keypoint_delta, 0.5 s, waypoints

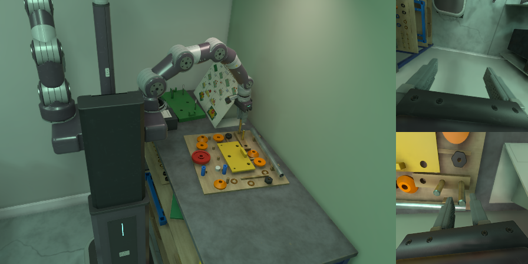R 311 952 1493, 8 100 5, -48 0 88, 32. L -623 715 1431, 0 100 0, -95 0 -33, 94. Base. Camera 1082, 5 58 81, 100 -8 0

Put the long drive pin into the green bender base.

R499527501501499500501499500 L500500500 B500500500
